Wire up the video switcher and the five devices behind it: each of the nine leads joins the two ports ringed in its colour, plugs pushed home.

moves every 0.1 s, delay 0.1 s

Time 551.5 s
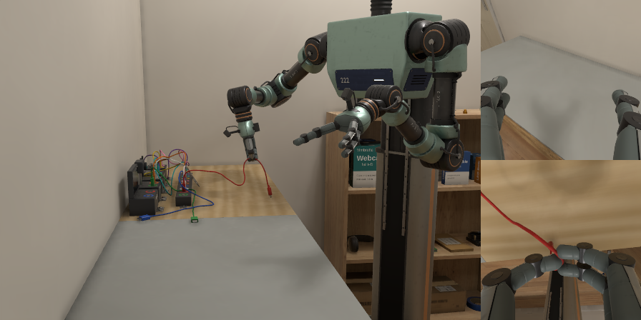C510 R505572675519598495507504600000t500493629i512503630m488503631e530503748 L544536522425541448443500582126t500575645i512426647m488426647e643553592

R476510522501514504500
R477514521501512505500
R479517520502511505500
R481520519502510505500
R483522519503509506500
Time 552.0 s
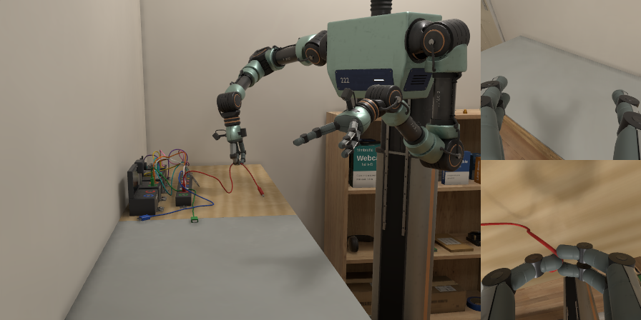C510 R493579686512599494530502595000t500493629i512503630m488503631e524486750 L544536522425541448443500582126t500575645i512426647m488426647e643553592

R485524518503507506500
R486525517504505506500
R487526515504503505500
R490524512503501504500
R493520509
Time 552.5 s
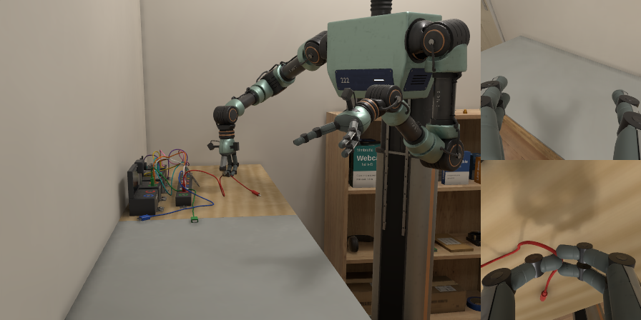C510 R484593695502600499539500592000t500493629i512503630m488503631e536509749 L544536522425541448443500582126t500575645i512426647m488426647e642553592

R496515507501500502500
R498510504
R500505502
hold
hold
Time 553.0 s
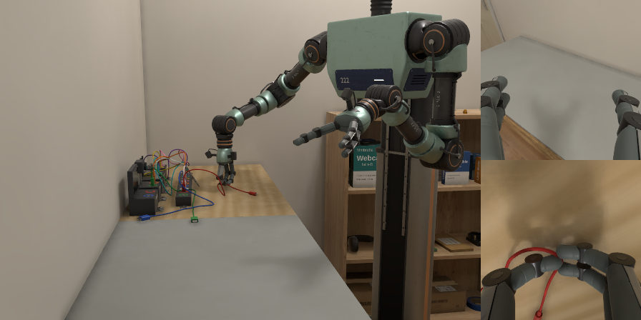C510 R482600698500600500539500592000t500493629i512503630m488503631e539514747 L544536522425541448443500582126t500575645i512426647m488426647e643553592

hold
hold
R502498500
hold
R502498500
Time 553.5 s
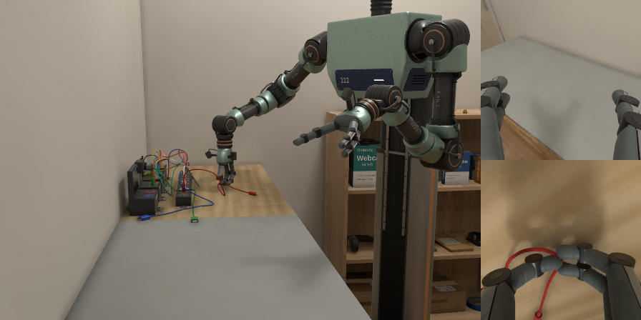C510 R482600698500600500539500592000t500493629i512503630m488503631e539514747 L544536522425541448443500582126t500575645i512426647m488426647e642553592

hold
hold
hold
Rt500503497i500499498m500498497
Rt500494499i500509500m500508499
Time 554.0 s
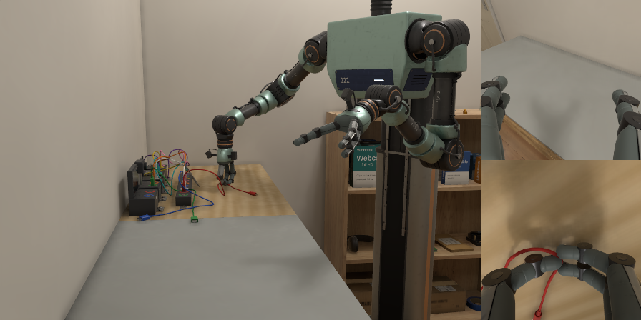C510 R482599698500600500539500592000t500493629i512503630m488503631e539514747 L544536522425541448443500582126t500575645i512426647m488426647e642553592

Rt500487501i500516501m500515500
Rt500486502i500516501m500516501
Rt500490501m500512501
Rt500496500m500505500
hold
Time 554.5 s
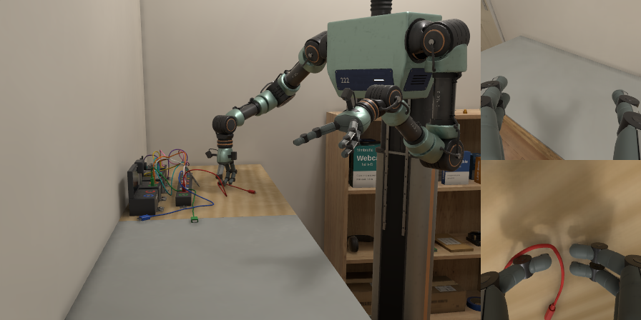C510 R482599698500600500539500592023t500479630i512519630m488520631e539514747 L544536522425541448443500582126t500575645i512426647m488426647e642553592

hold
hold
hold
hold
hold
R501497500
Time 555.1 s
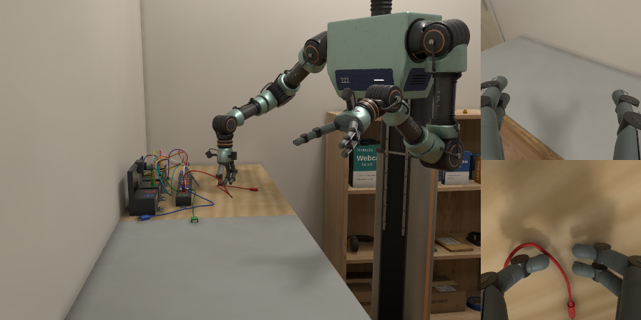C510 R482599698500600500539500592025t500478630i512520630m488520630e539514747 L544536522425541448443500582126t500575645i512426647m488426647e643553592

R501495500
R501490499
R501484500
R501478500
R501476500
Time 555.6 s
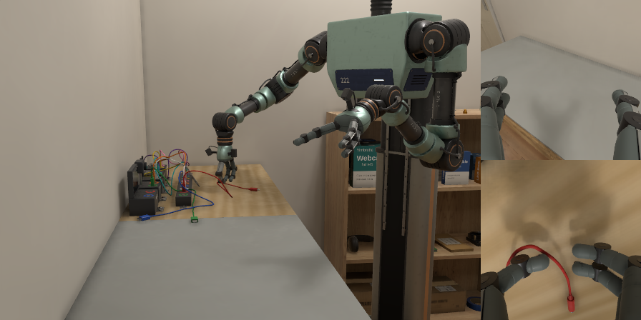C510 R482595698500600500539500592025t500478630i512520630m488520630e534504750 L544536522425541448443500582126t500575645i512426647m488426647e643553592

R502482499502496501500
R503490498503491503500
R503494498505485506500
R504493498507480507500
R505492496509475509500
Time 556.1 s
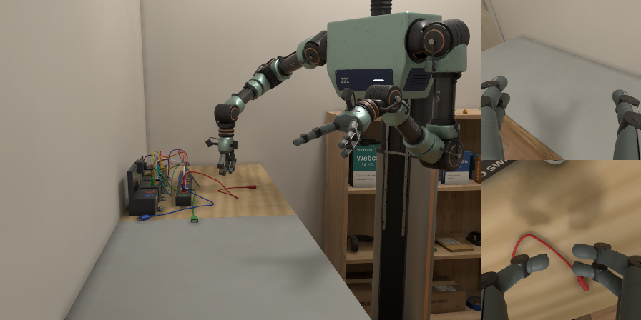C510 R483588697494600505524496597025t500478630i512520630m488520630e530495751 L544536522425541448442500582126t500575645i512426647m488426647e643553592

R506491496511471511500
R507490496512469511500
R508490495512469511500
R508491495511469511500
R508491495512469511500
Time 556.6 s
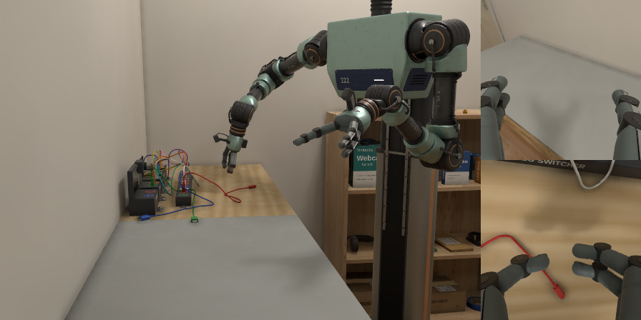C510 R485584695469594515474476594025t500478630i512520630m488520630e533496753 L544536522425541448442500582126t500575645i512426647m488426647e643553592

R508492495512469511500
R509493495512468511500
R509493495513468510500
R509494494513469510500
R508495492512468510500
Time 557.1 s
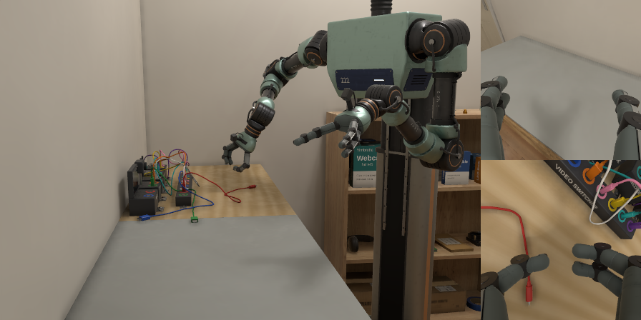C510 R488580692444583510435450557025t500478630i512520630m488520630e539496756 L544536522425541448443500582126t500575645i512426647m488426647e642553592

R506496490511468510500
R504497487511468510500
R503498483510468510500
R501498479508468510500
R499498475507466510500
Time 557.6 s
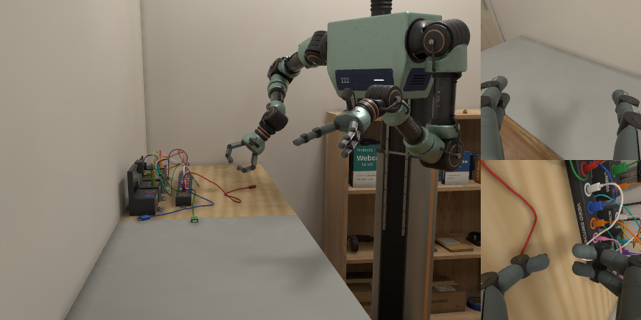C510 R490579685431571488428431504025t500478630i512520630m488520630e542493758 L544536522425541448443500582126t500575645i512426647m488426647e642553592

R498499472506466510500
R498500469505465510500
R498499469504466509500
R500499469503466508500
R501500470503465507500
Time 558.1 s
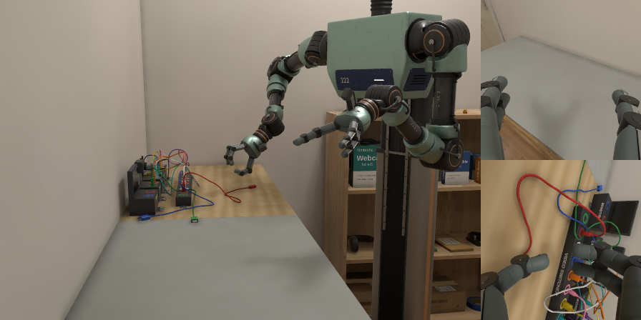C510 R489578669438562452454422458025t500478630i512520630m488520630e539492757 L544536522425541448443500582126t500575645i512426647m488426647e642553592

R502501474503466506500
R504500479503465506500
R507500484503466505500
R509502491504465504500
R510501495504465504500
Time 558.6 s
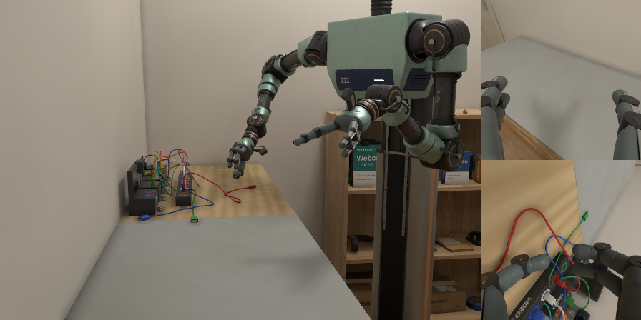C510 R491579657470561426497422437025t500478630i512520630m488520630e534492755 L544536522425541448443500582126t500575645i512426647m488426647e642553592

R512501503505466504500
R514502510506466505500
R514502516507465505500
R513502521508465505500
R513502525508466507500
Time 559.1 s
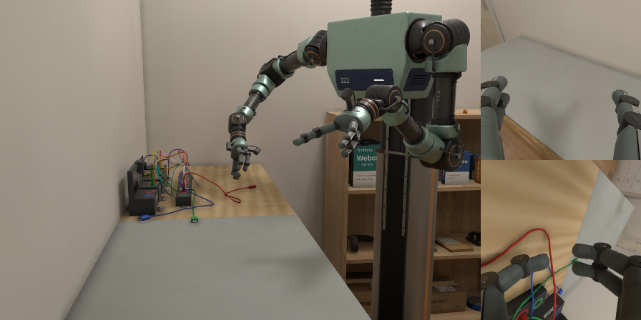C510 R498581662512568428543431442025t500478630i512520630m488520630e533495753 L544536522425541448443500582126t500575645i512426647m488426647e642553592

R513502525507466508500
R512502522507466510500
R511502517505467511500
R511503512503467513500
R510504505502468514500
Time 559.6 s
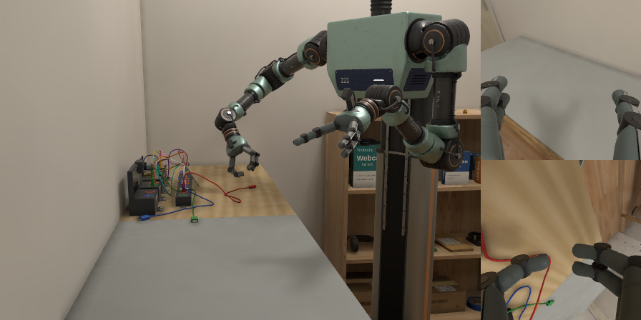C510 R504583674536580452581448474025t500478630i512520630m488520630e533500751 L544536522425541448443500582126t500575645i512426647m488426647e643553592

R509506500501468515500
R508508497501469516500
R507510495501469517500
R506511494501470518500
R506513494502470519500
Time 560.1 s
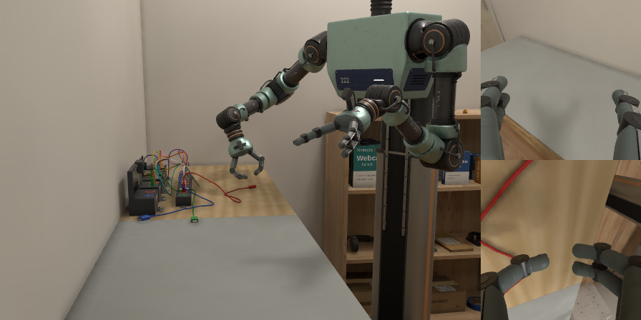C510 R507588674533591474593474525025t500478630i512520630m488520630e540517746 L544536522425541448442500582126t500575645i512426647m488426647e642553592

R506514494503470519500
R505513495504474518500
R504510496504479515500
R503508498504484511500
R502505499503489508500
